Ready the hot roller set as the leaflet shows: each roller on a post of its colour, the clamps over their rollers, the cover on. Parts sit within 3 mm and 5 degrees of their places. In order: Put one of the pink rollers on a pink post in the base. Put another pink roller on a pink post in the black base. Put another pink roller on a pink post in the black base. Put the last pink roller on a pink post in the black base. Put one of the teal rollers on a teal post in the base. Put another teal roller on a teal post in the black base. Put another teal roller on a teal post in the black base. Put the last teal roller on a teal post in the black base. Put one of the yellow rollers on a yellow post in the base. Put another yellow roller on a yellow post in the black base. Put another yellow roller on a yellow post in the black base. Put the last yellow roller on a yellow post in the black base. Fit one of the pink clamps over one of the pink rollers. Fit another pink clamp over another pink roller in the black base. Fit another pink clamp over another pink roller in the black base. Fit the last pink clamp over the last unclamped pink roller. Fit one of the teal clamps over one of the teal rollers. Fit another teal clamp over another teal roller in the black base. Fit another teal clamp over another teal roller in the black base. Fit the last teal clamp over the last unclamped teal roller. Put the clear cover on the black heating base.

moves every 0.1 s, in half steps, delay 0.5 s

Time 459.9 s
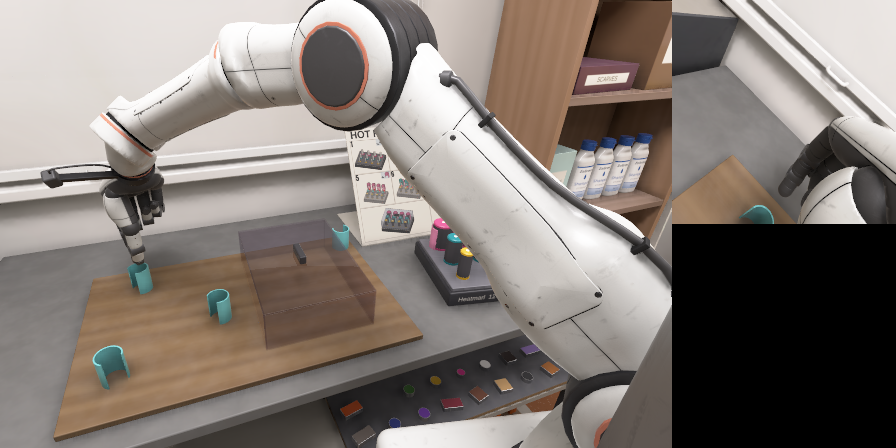C528 R403606421500600499442500582029t521532676i522601678m509562605r486557594l470555585e508510342

R502512499
hold
hold
Rt500502500i500499500
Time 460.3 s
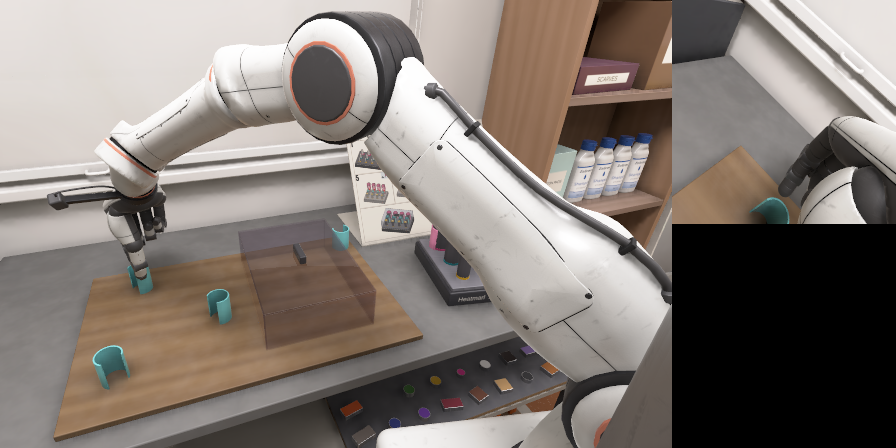C528 R402615421500600499442501582029t521532676i522601678m509562605r486557594l470555585e506513343

Rt500504500i500496500
hold
Rt500503500i500496500
Rt499503500i499496500
Ri499496500
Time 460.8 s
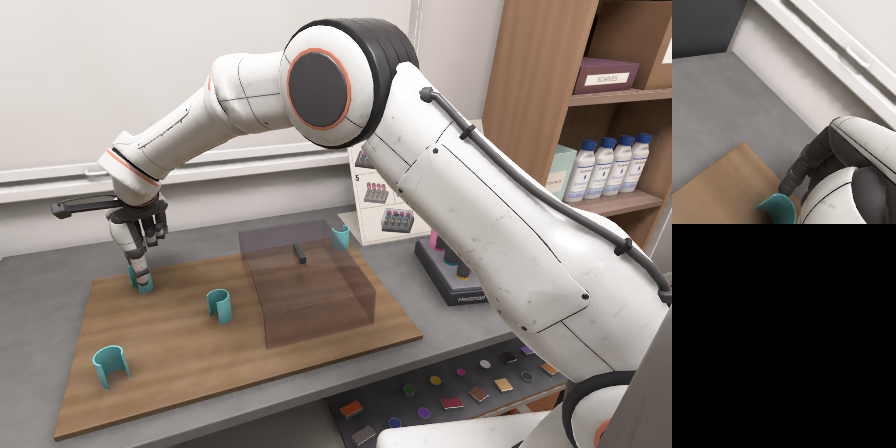C528 R402618421500600499442501582028t521532676i522601678m509562605r486557594l470555585e505515344

Rt500499500i499500500
Rt501503499i501496499m500500499r500500499l500500499
Rt501508498i501491498m500499495r500500496l501500496
Rt501511498i502489497
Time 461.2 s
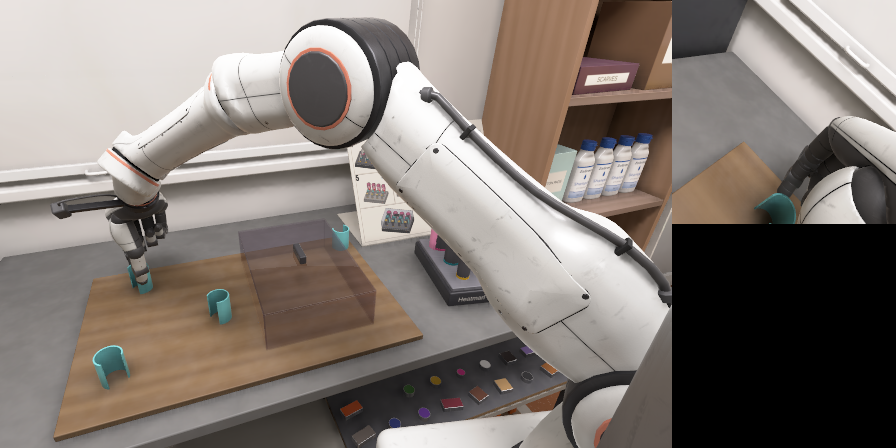C528 R402618421500600499442501582022t521536676i522597678m509562605r486557594l470555585e505515344

Rm500500495r500500496l501501496
Rt501511498i501490498m500500495r500500496l501501496
Rr500500496
Rm500500496r500501496l500501497
Rm500500496r500501496l500501497
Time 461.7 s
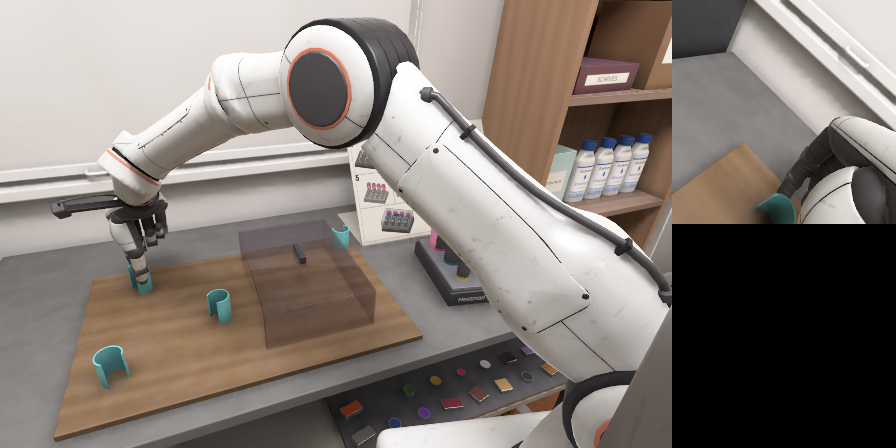C528 R402618421500600499442501582020t522537676i522595678m509562604r486557592l470555583e505515344

R501494497
R501478497m500500496r499501496l500501497
R502458499
R502430499m500501497r499502498l500501498
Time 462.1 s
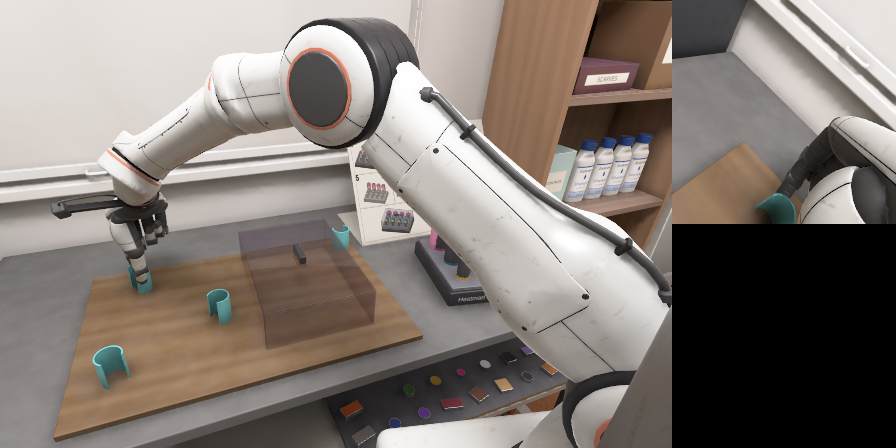C528 R402618421500600499442501582019t522538676i522595678m509562597r486557587l470556578e505515344

R506410500
R522392500500498500500m500502499r500502499l500501499
R546392503
R585424510500494500500
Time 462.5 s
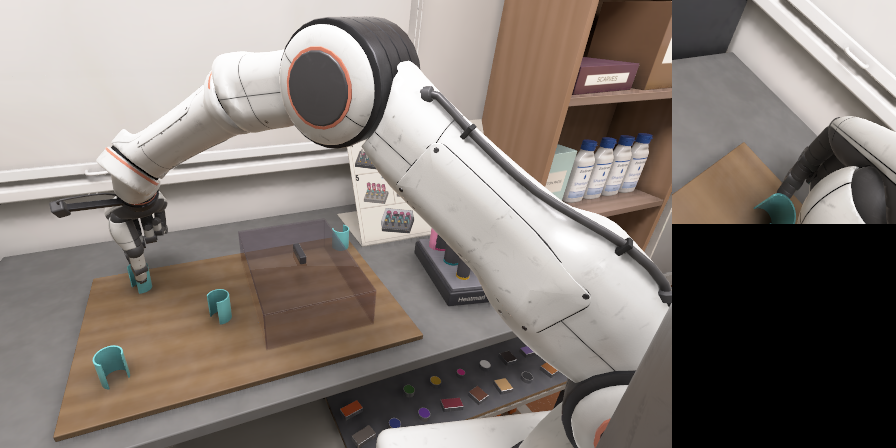C528 R402617421500600499442501582019t522538676i522595678m509562592r486558582l470558575e505514343

R617460515500490500500
R632486515497488499500
R635494516497486499500
R635500516499484498500
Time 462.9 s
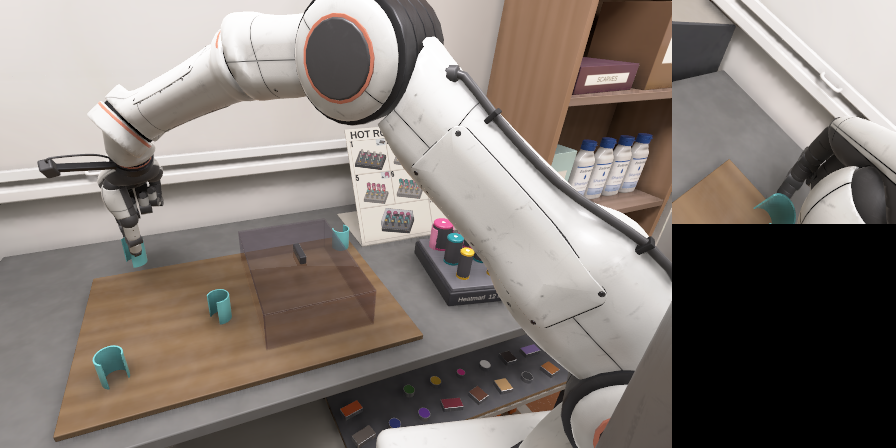C528 R404598421500600500442500582020t522538676i522595678m509563589r486560580l469559573e510507341

R635500516499484498500
R638500517497484499500
R638500517497484499500
R633500517497484499500
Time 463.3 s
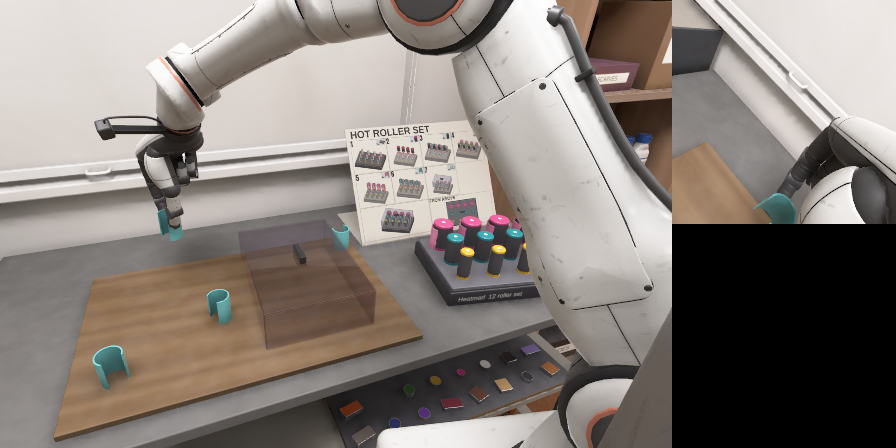C528 R426587424499600501437499577020t522538676i522595678m509564589r486560580l469559572e526493336

R635500516499484496500
R638500517499484496500
R638500517497482499500
R637500516497482499500
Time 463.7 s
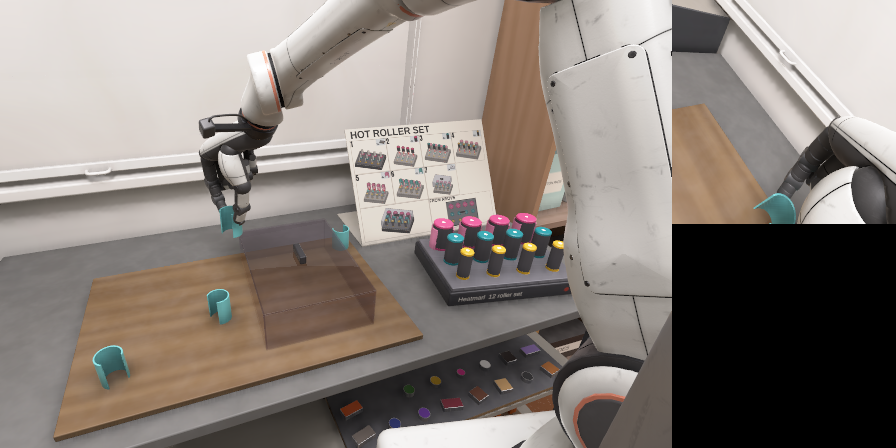C528 R455588427499600501428499569020t522538676i522595678m509564589r486560580l469559572e542485332

R637500516497484499500
R637502516497484497500
R638502517499482496500
R638502517499482496500
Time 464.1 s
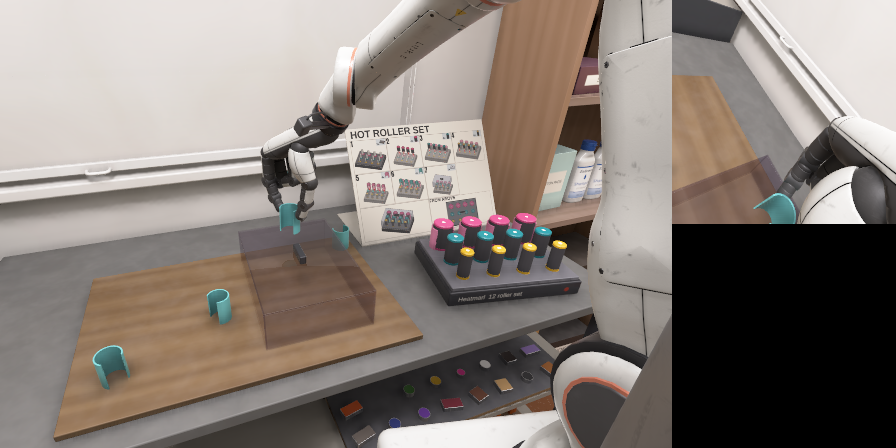C528 R484588431500600501420499560020t522538676i522595678m509564589r486560580l469559572e553482329

R637502516497484497500
R637502516497484497500
R637502516497484497500
R635502516497482499500
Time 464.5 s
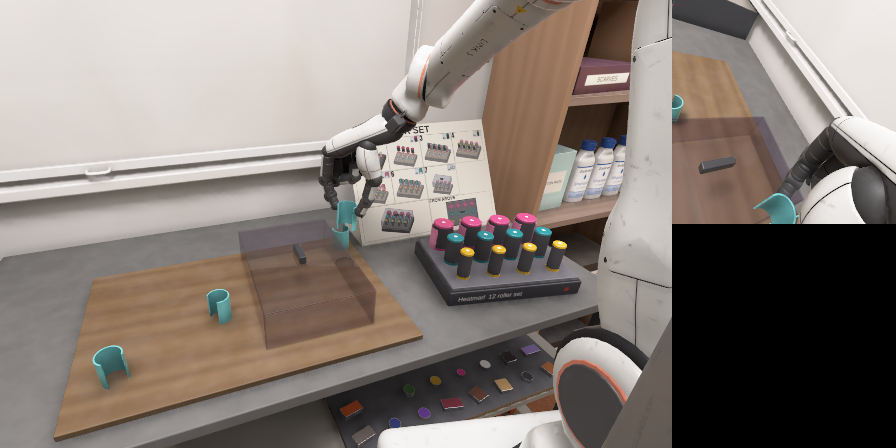C528 R512587434499600501413499549020t522538676i522595678m509564589r486560580l469559572e561481330

R635502516497482499500
R637502516497484497500
R636502514497484497500
R636504514499484496500
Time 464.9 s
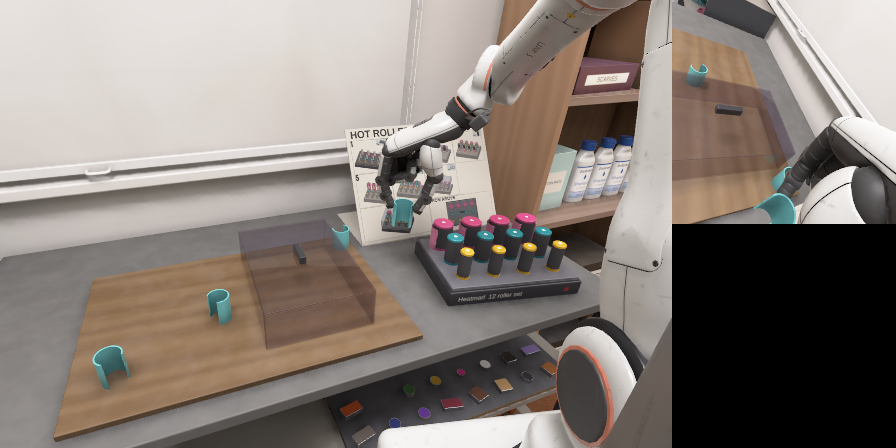C528 R542587438499600501407499537020t522538676i522595678m509564589r486560580l469559572e568483336

R632504515499484496500
R631502516497486497500
R627504513497490497500
R611508511499494498500
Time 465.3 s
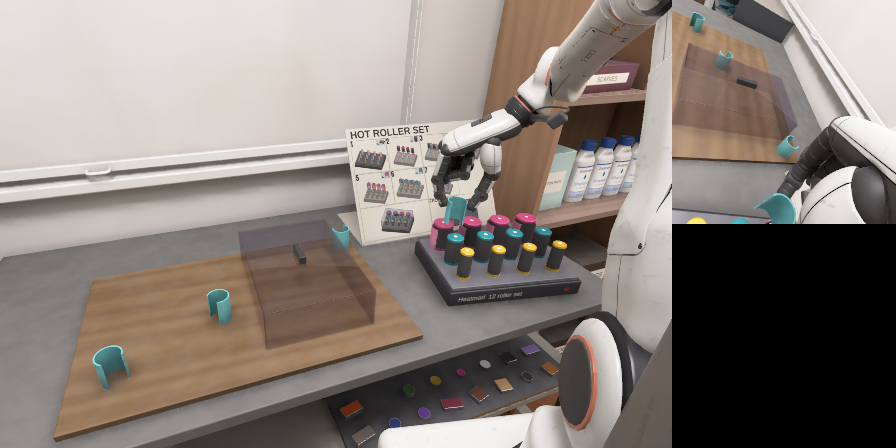C528 R570587441499600501403499524020t522538676i522595678m509564589r486560580l469559572e577489345

R591512508
R557518504
R530520501499500496500
R511514500
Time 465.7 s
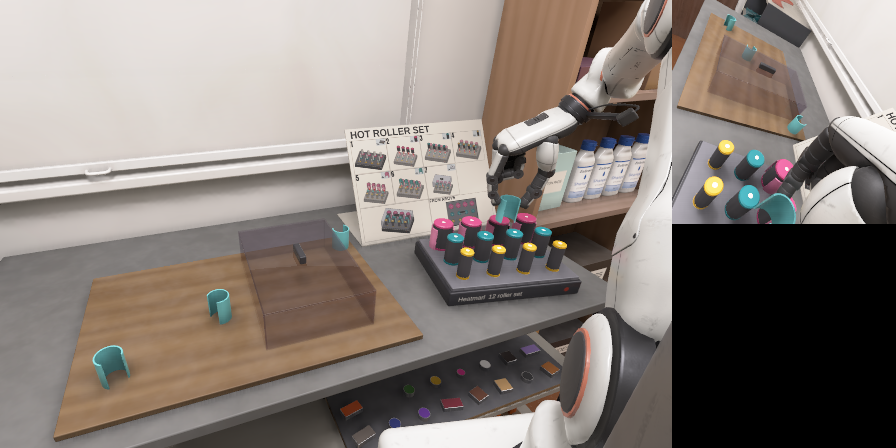C528 R600587445499600501401499513020t522538676i522595678m509564589r486560580l469559572e590499356

hold
hold
hold
hold
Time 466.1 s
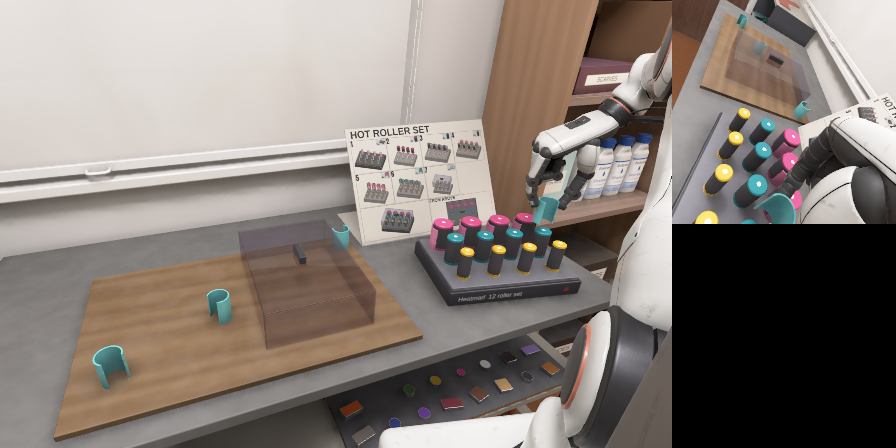C528 R619590447499600501401499510020t522538676i522595678m509564589r486560580l469559572e601509362

hold
R497498497t500510498r499501499
R496498495
hold
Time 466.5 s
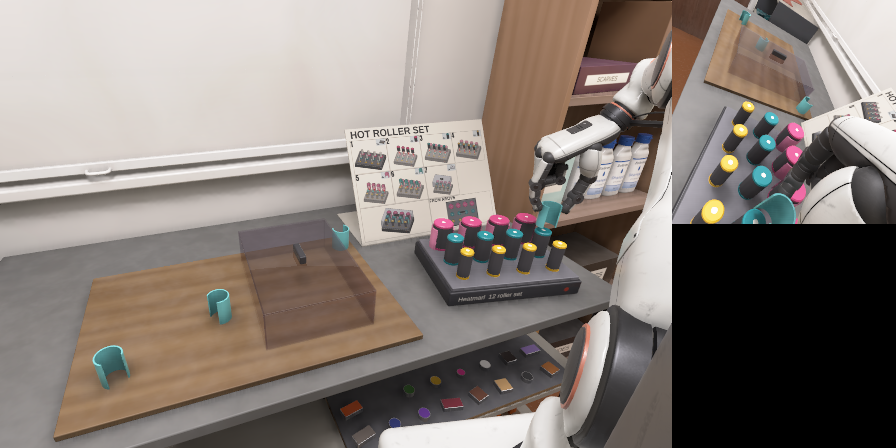C528 R621592447500600500400500510020t522538676i522595678m509564589r486560580l469559572e601511363

hold
hold
R497504499
R495510498
R495514498
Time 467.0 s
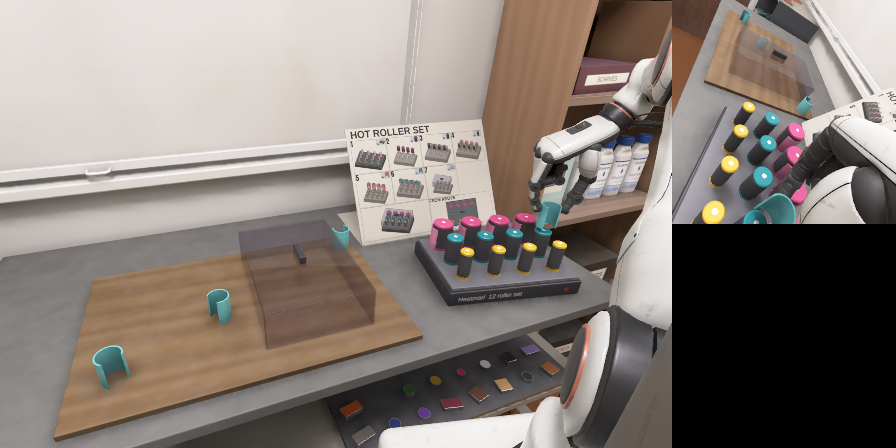C528 R620592447500600500400500510020t521538676i522595678m509564589r485561579l469559572e601510362

R497516497
R499526496
R499536498
R499550498
R499560496
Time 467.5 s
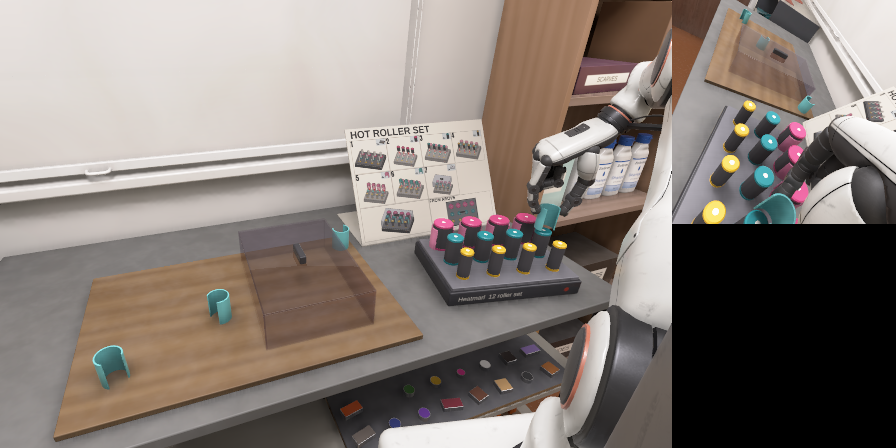C528 R620593447500600500400500510020t521538676i522595678m509564589r485561579l469559572e601510363

R499550496
R497530499
R497512499
hold
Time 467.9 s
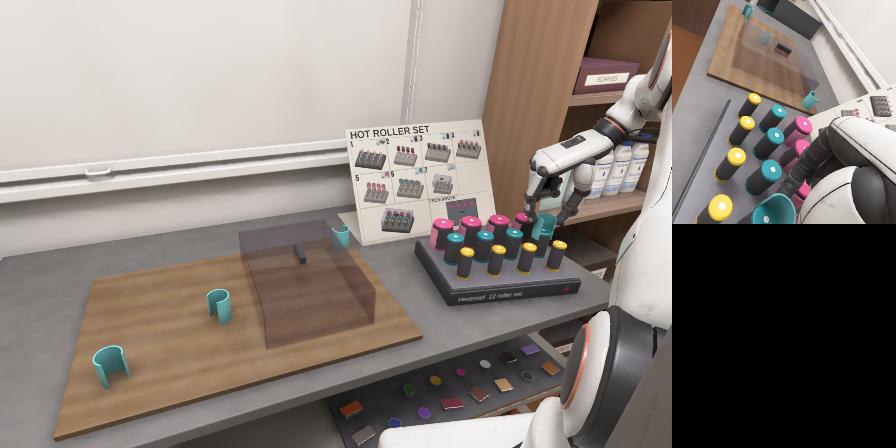C528 R620600447500600500400500510020t521538676i522595678m509564589r485561579l469559572e601512363

hold
Rt500505499i501495499
Rt501500500i500499500
Rt500499500i500501500
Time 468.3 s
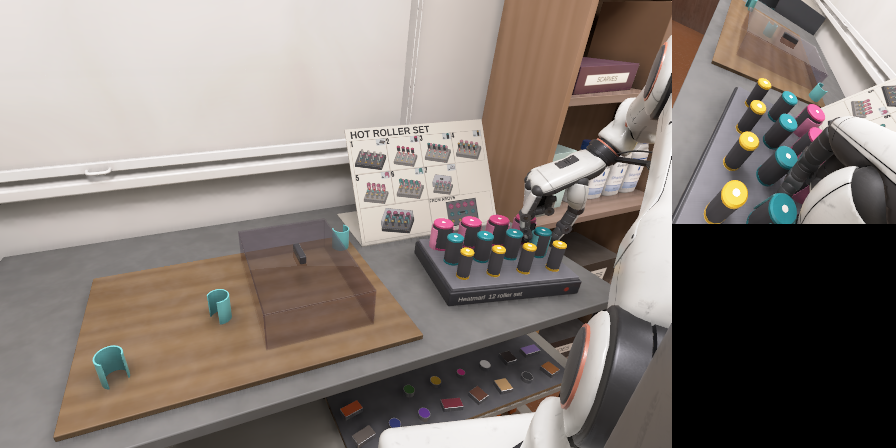C528 R620610447500600500400500510020t521538676i522595678m509564589r485561579l469559572e603515365

Rt500498500i500502500
Rt500498500i500502500
hold
R499488498m500499502r500499502l500499502
R499468498t500499500i500501500m500499508
R489446494t500497500i500503500m500497510r500497508l501497507
R467430487m500499510r500498506l502496506
R432436479500504500500m500500503l501498507
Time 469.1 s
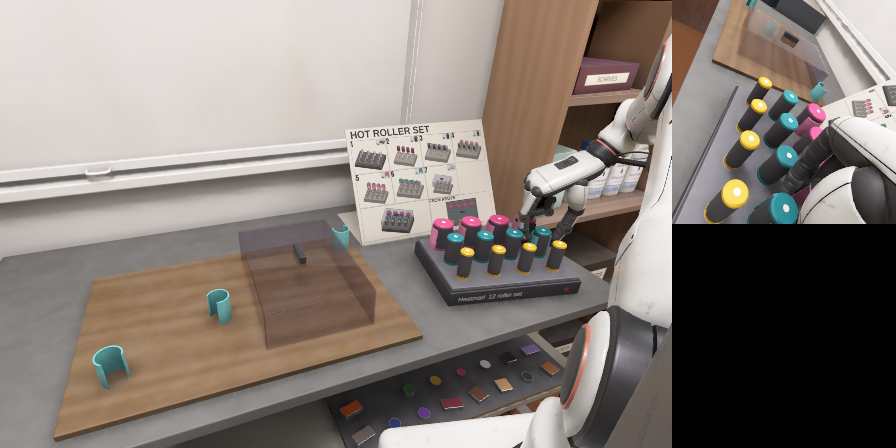C528 R620610447500600500400500510024t521535676i522598678m509564589r485561579l469559572e602514365

R397464471500510500500m499500503r500500503l501500505
R372486464498516501500m499500503r500500503
R367494461498520501500r500500503l501500503
R369496461500524500500m500501503r500500503
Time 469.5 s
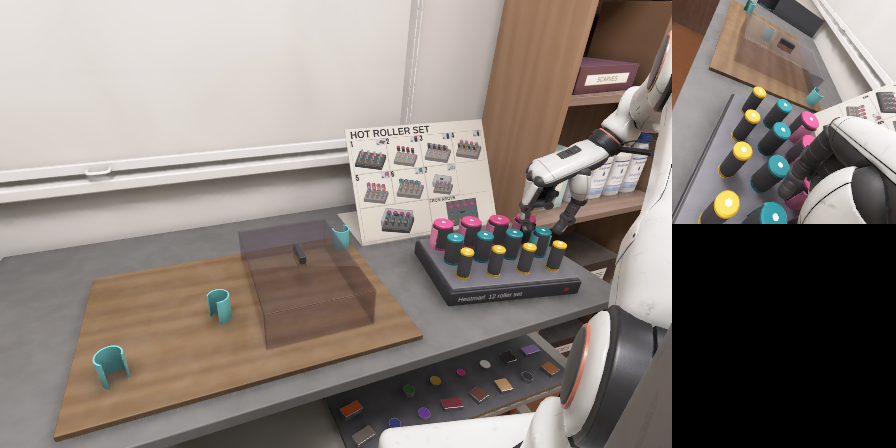C528 R618602446500600500400500510026t521533676i522600678m509561598r485558585l469557577e601512364

R368496459501526502500r500500503
R370496458501526502500
R368496459501526502500r500499502
R369496461501526504500
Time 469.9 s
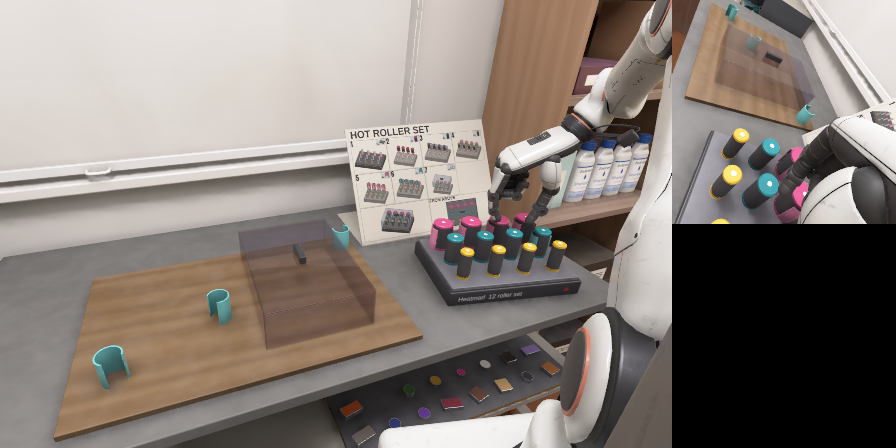C528 R595596440501600500402501519028t521532676i522601678m509561603r486558590l469556583e590497354

R369498461501526504500
R372498462503526501500
R369496461503526501500
R366496460503526503500
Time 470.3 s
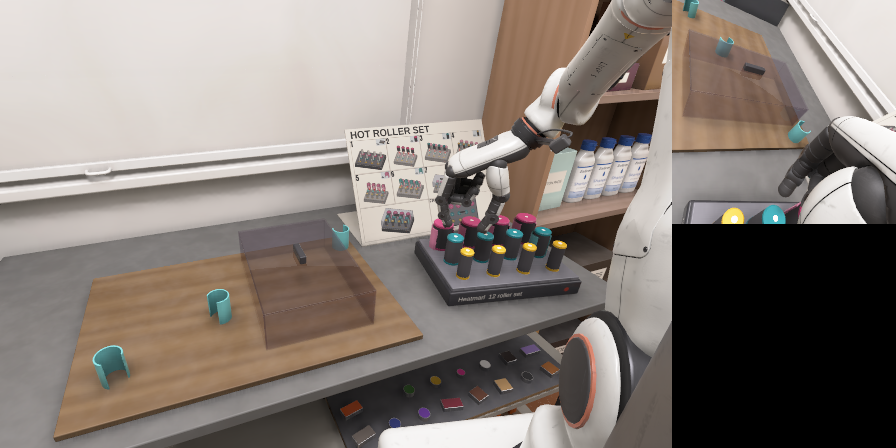C528 R566596432502600499407502537028t521532676i522602678m509562605r486558593l470555585e576485339

R369498461503526503500
R379498463501524504500
R400496470501518504500
R415496475501516504500
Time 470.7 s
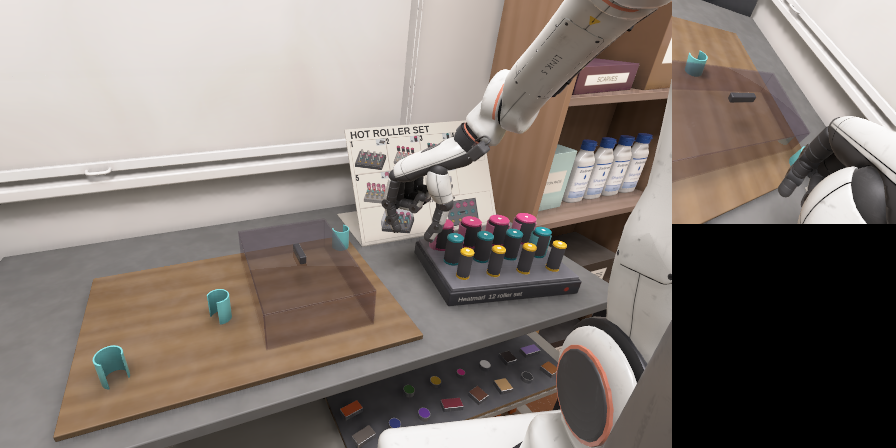C528 R538596424502600499417502555028t521532676i522602678m509562605r486557594l470555585e566480324

R422496476501516502500
R428496481501514502500
R433496481503512501500
R434498480501512502500
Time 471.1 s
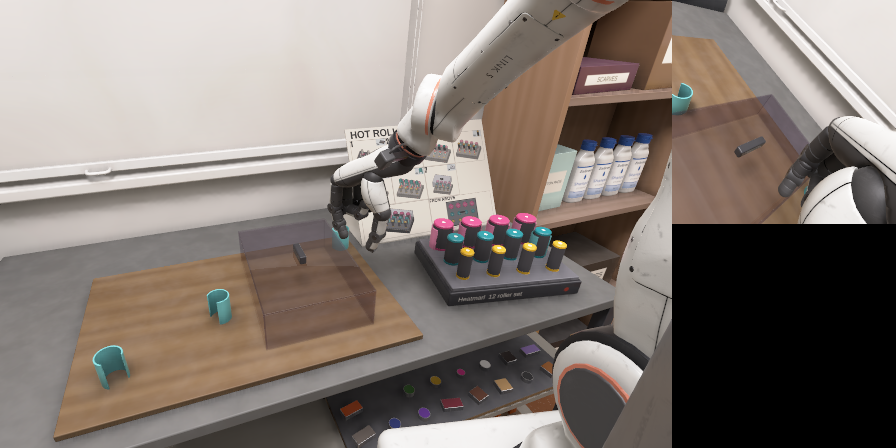C528 R511596416501600499429502570028t521532676i522602678m509562605r486557594l470555585e562478314

R436498480501512502500
R436498480501512502500
R436496480501512504500
R438498479501512502500
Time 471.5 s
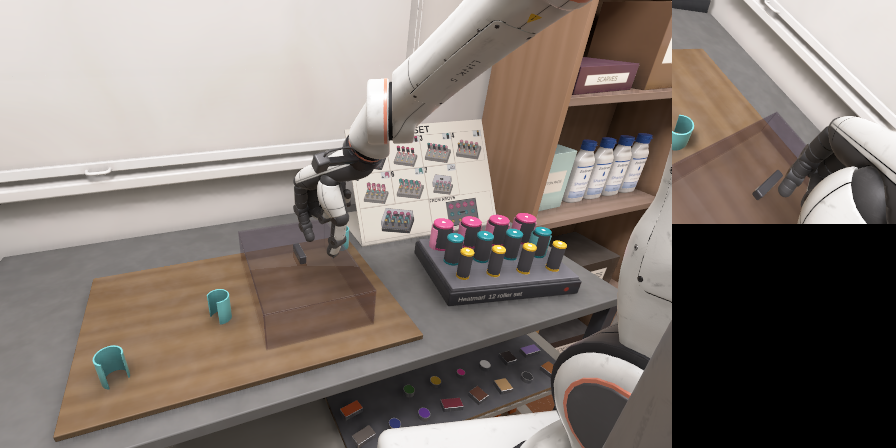C528 R494596412501600499437501578028t521532676i522602678m509562605r486557594l470555585e560478313

R432500479501512502500
R412504472501514502500
R395510468498516501500
R402524469500512500500
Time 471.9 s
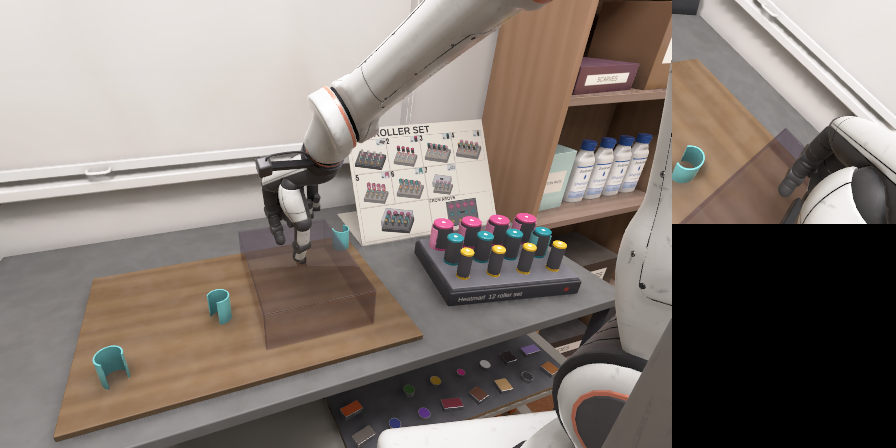C528 R480596408501600500445501583028t521532676i522602678m509562605r486557594l470555585e557478314

R427538479501508502500
R461540487
R489534494
R501518497
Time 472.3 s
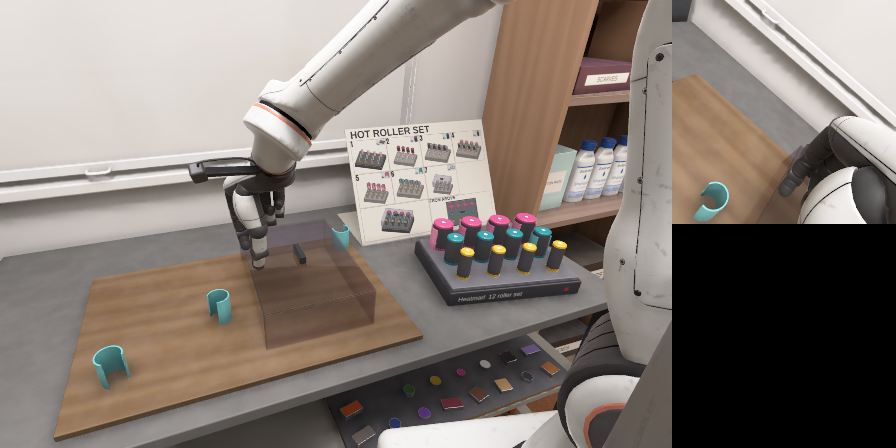C528 R462596403500600500454500589028t521532676i522602678m509562605r486557594l470555585e550479317

hold
hold
hold
hold
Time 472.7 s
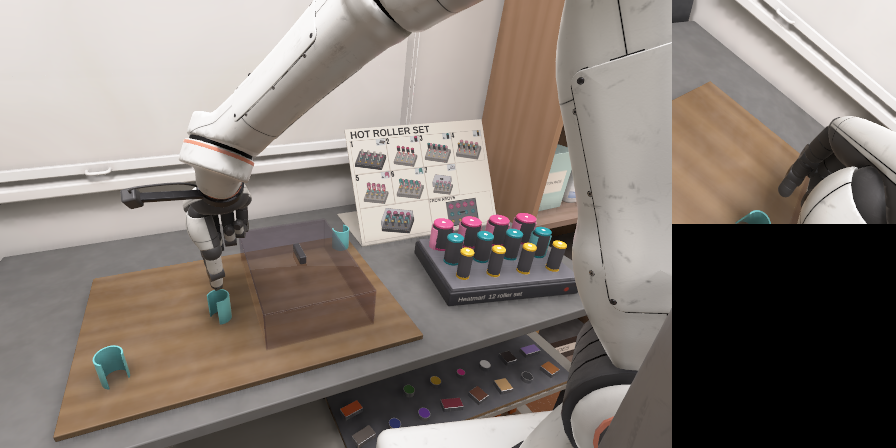C528 R448604399501600500458501591028t521532676i522602678m509562605r486557594l470555585e538483322

hold
R504498500
R507498502
hold
hold
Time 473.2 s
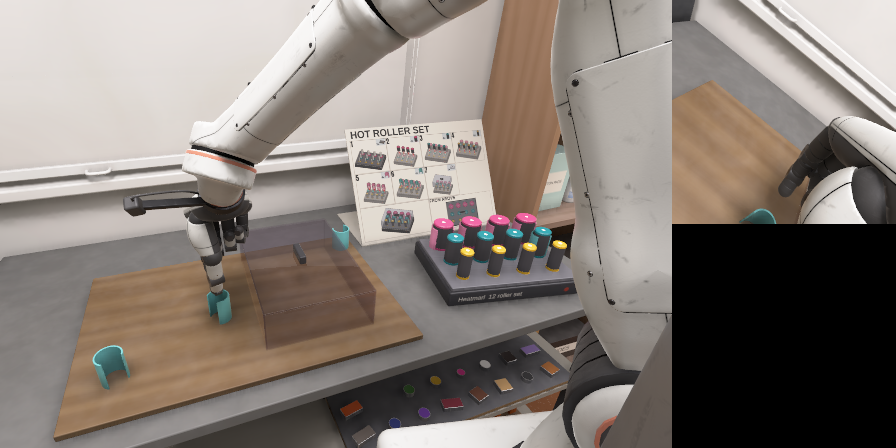C528 R448606399500600500458500591028t521532676i522602678m509562605r486557594l470555585e537484323

hold
R501518497
R501536497
R503544497
R504540499500500500500
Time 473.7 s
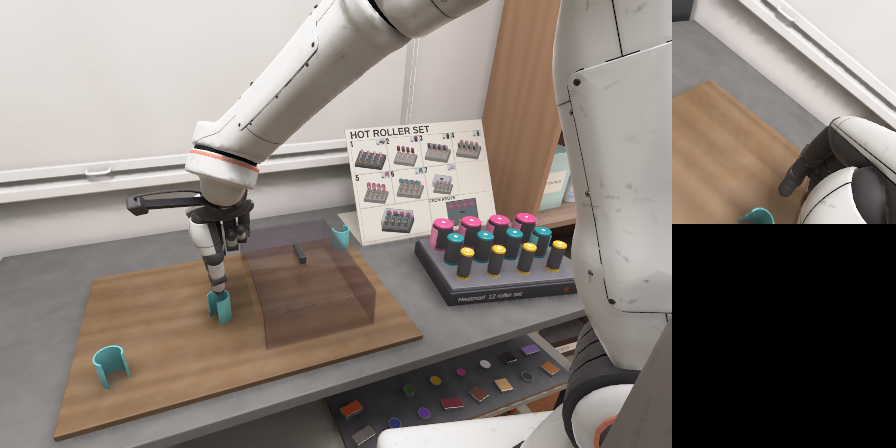C528 R449606399500600500458500591028t521532676i522602678m509562605r486557594l470555585e537484323

R502532499
R502524499
R501512497
hold
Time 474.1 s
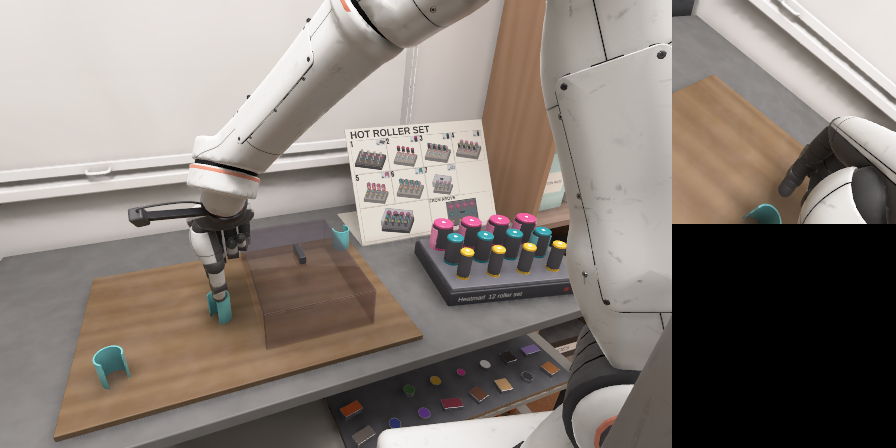C528 R448611399500600500458500591028t521532676i522602678m509562605r486557594l470555585e535485324

hold
Rt500502500i500497500
Rt500504500i500495500
hold
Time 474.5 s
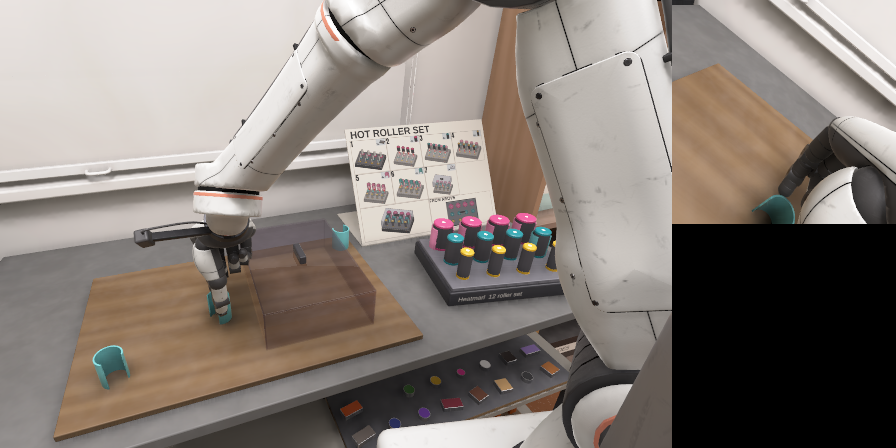C528 R449618399500600499458501591028t521532676i522602678m509562605r486557594l470555585e532487326

Rt500503501i500495500
Rt500503501i500495500
Rt500504500i500495500
Rt500502499i500497499
Rt500507498i500493498m500500497r500501497l500500497
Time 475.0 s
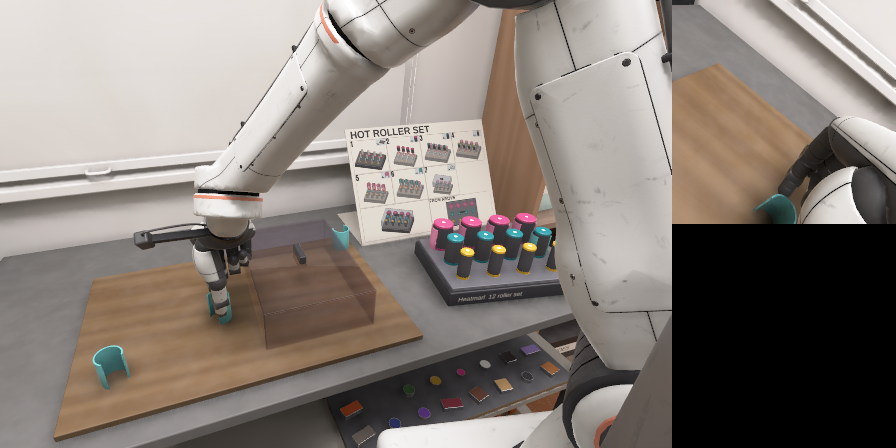C528 R448618399500600500458500591025t521534676i522599678m509562605r486557594l470555585e532487326

Rt501511497i501488497m500500495r500500496l501500496
Rt501513497r500500496l501501496
Ri502488497m500500495r500500496l501501496
Rm500500496r500500496l501501496
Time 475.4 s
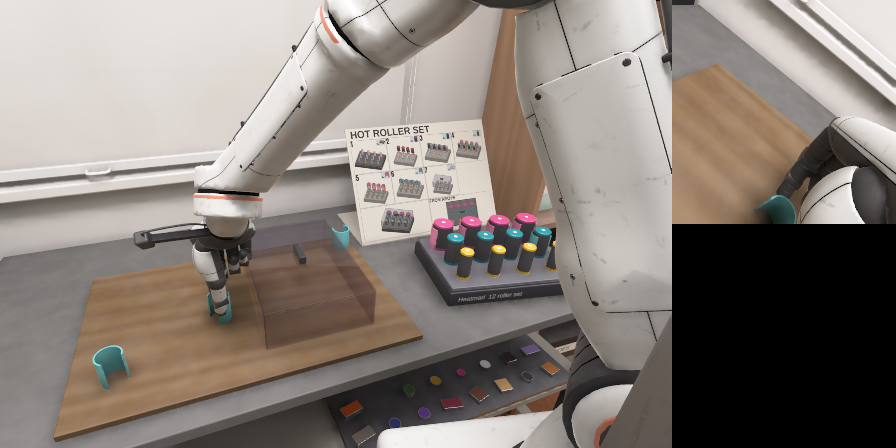C528 R448618399500600500458500591021t522537677i522596679m509562605r486557594l470555585e532487326

Rm500500496r500501496
Ri501488497m500500496r500501496l500501497
Rm500500496r500501496l500501497
R502494499m500500496r500501496l500501497
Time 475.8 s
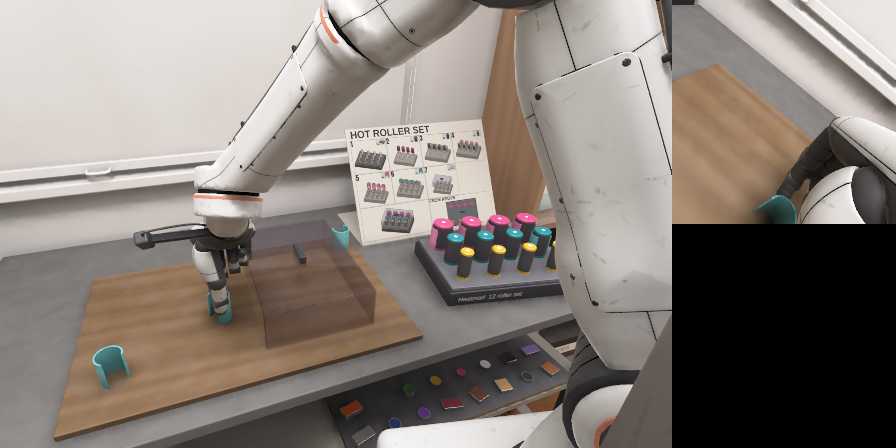C528 R448618399500600500458500591019t522538676i522595678m509562601r486557590l470556581e532487326

R502480499m500501496r500501497l500501497
R503460501
R502436499m500502498r499502498l500501498
R504414500
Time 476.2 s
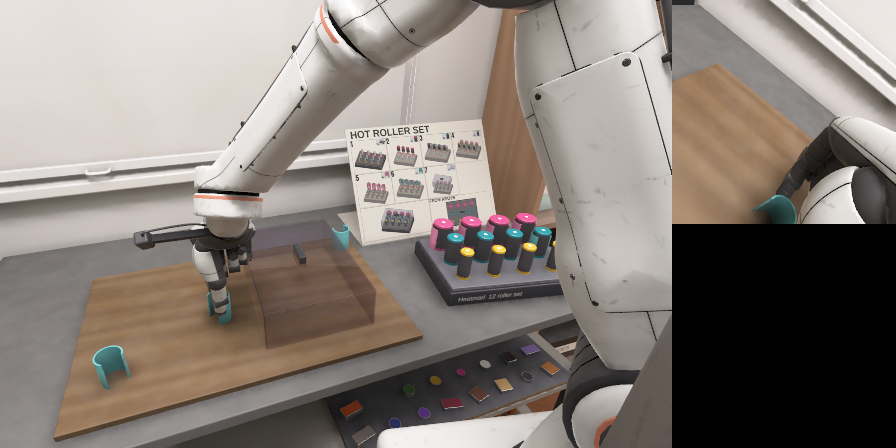C528 R448618399500600500458500591019t522538676i522594678m509562595r486558585l470557577e532487326

R511396502
R529394508499498498500
R566422520499492498500
R602456531498486501500
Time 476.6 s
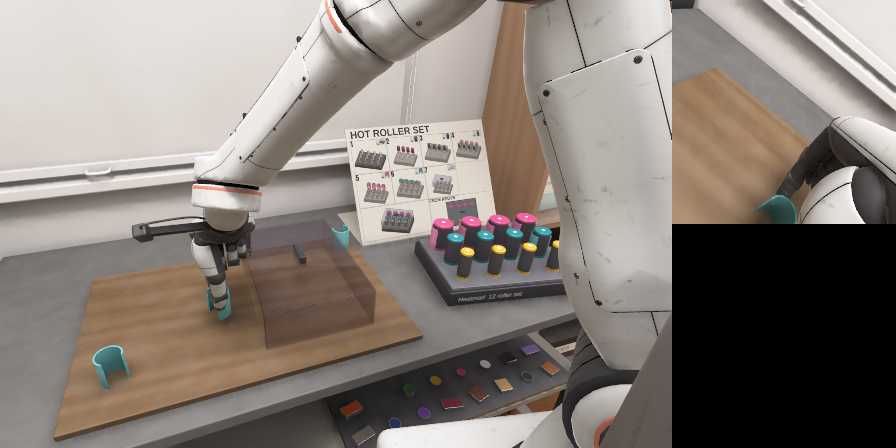C528 R448614399500600500458500591020t522538676i522594678m509563590r486558581l469559573e534486325

R607484532498484501500
R593492528500484500500
R583498526499484498500
R580500525499484498500
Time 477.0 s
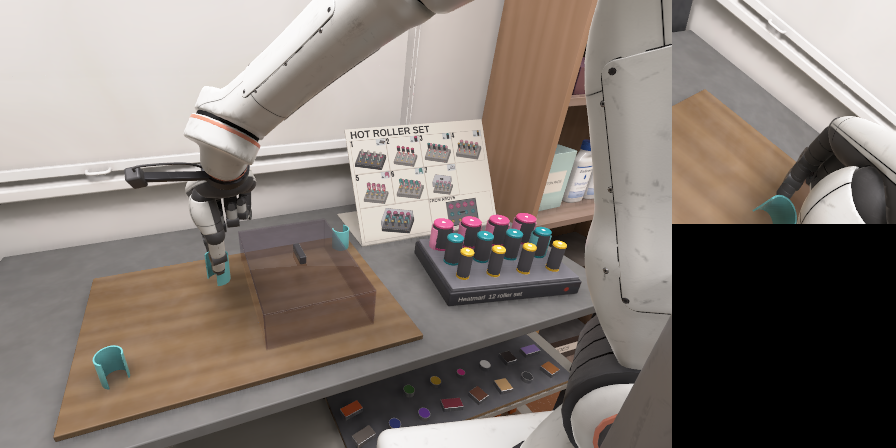C528 R451593400500600500458500591020t522538676i522594678m509564589r486560580l469559572e544481319

R580498525500484500500
R578498524500484500500
R578498525501484497500
R580500525501484497500
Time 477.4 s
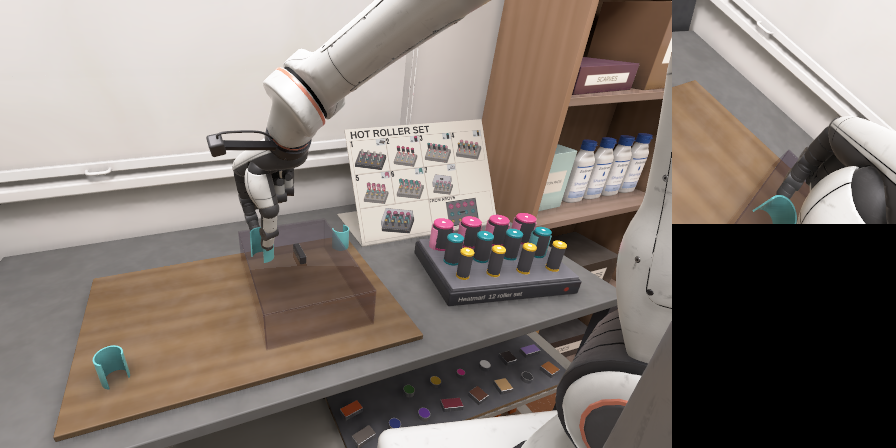C528 R472588406499600500448500585020t522538676i522594678m509564589r486560580l469559572e556478313

R582500524499484498500
R590500527499482498500
R605500532499478498500
R614500535500476500500
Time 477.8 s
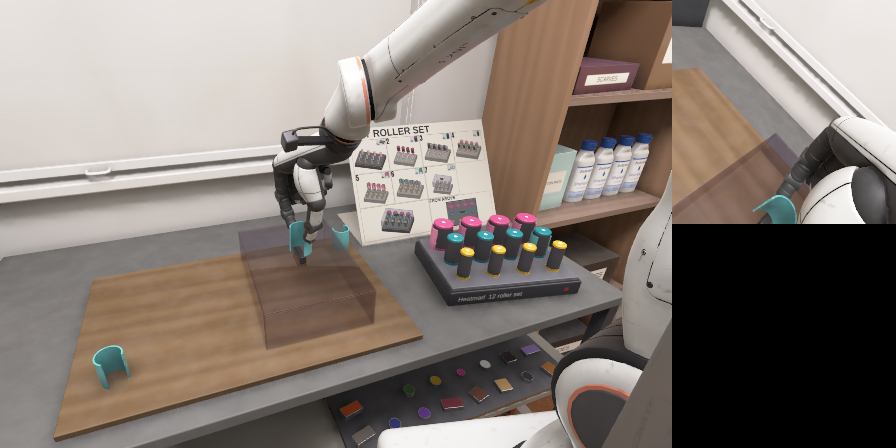C528 R489588411499600500437500578020t522538676i522594678m509564589r486560580l469559572e561477310

R621500537500476500500
R627500539499474498500
R628502538499474496500
R628502538497474497500
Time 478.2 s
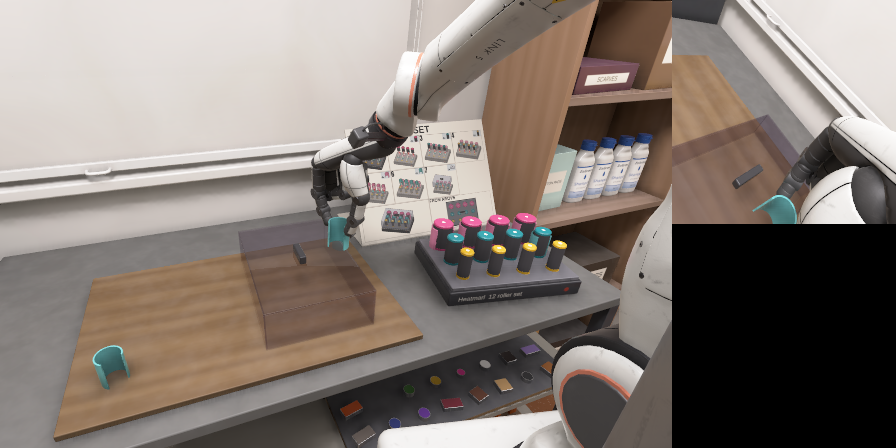C528 R507588417500600500428500569020t522538676i522594678m509564589r486560580l469559572e563477310

R628502538497474497500
R626502537499474496500
R623504536499476496500
R618504534497480497500
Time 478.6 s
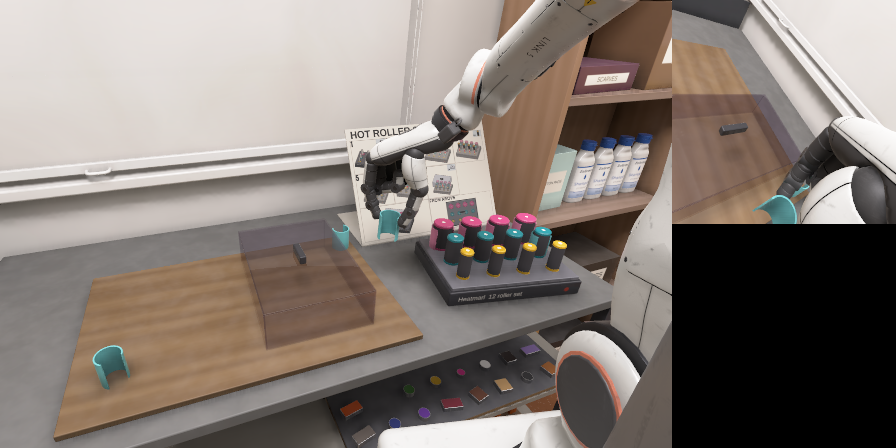C528 R532587425499600501416498555020t522538676i522594678m509564589r486560580l469559572e565478319

R604508530497486497500
R581512522499492496500
R547518512
R523520504
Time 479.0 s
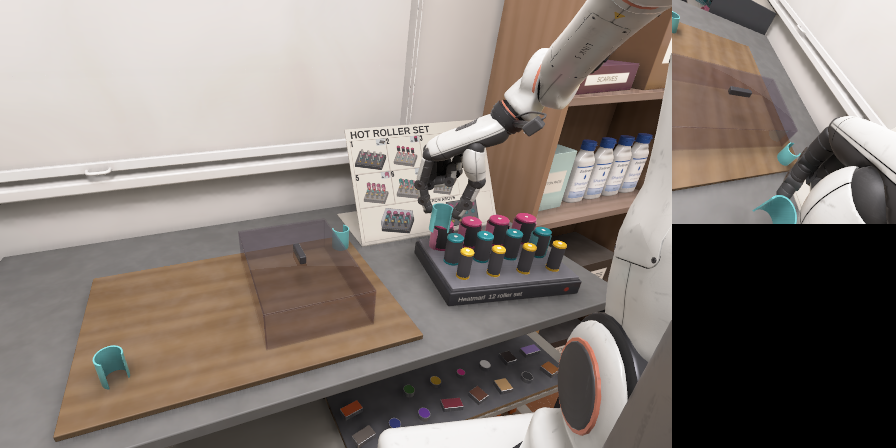C528 R560587433499600501407498537020t522538676i522594678m509564589r486560580l469559572e572483334

R506512500
hold
hold
hold
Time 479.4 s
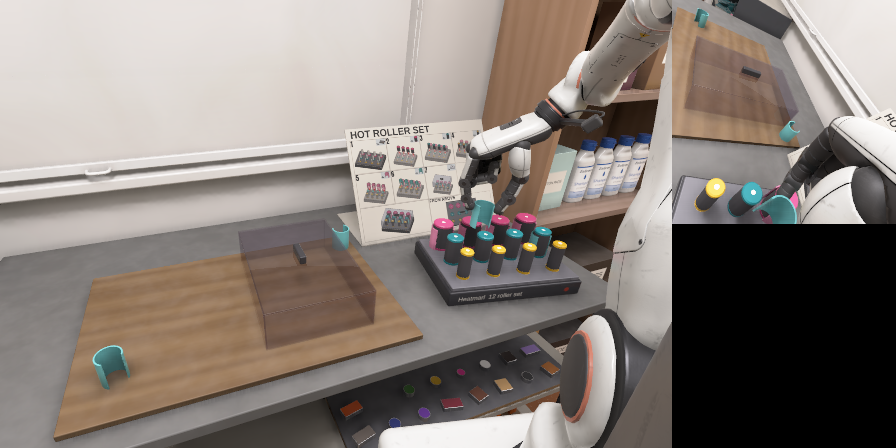C528 R582589440498600501404498527020t522538676i522594678m509564589r486560580l469559572e582490346

hold
hold
R499498496
R497498497
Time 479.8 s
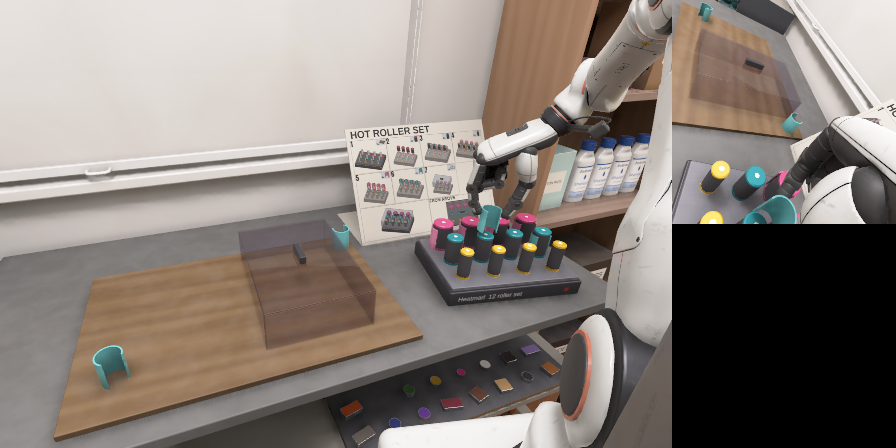C528 R586592441500600500404500527020t522538676i522594678m509564589r486560580l469559572e583491348

R497498497
hold
hold
R499506496
R499512496501500497500
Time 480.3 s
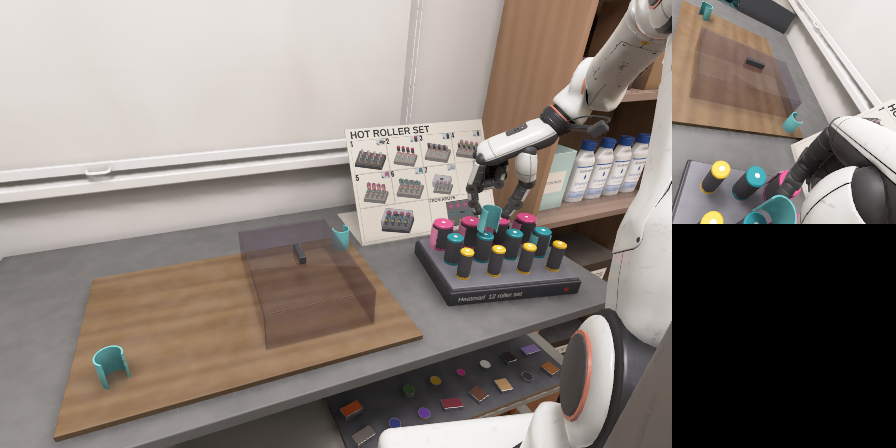C528 R585592441500600500404500527020t522538676i522594678m509564589r486560580l469559572e583491348

R499516496
R499516498
R499524498
R499534498
R499552498t500512497r500501499
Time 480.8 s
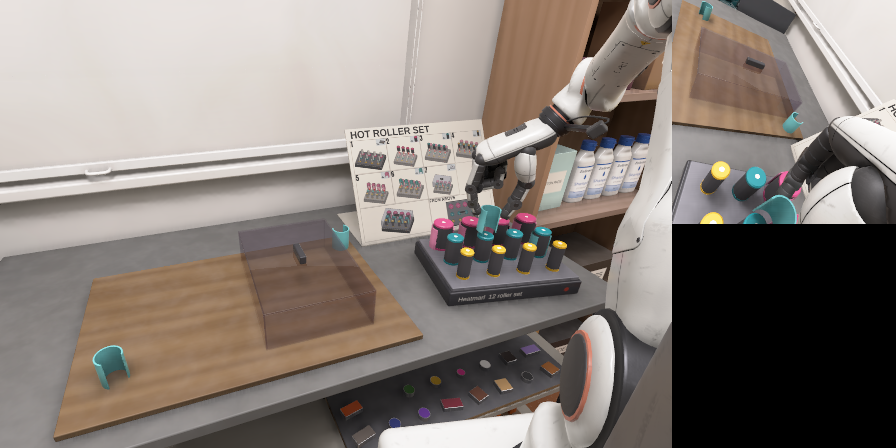C528 R585592441500600500404500527020t522538676i522594678m509564589r486560580l469559572e583491348

R499562496
R500550496
R501528497
R499512498
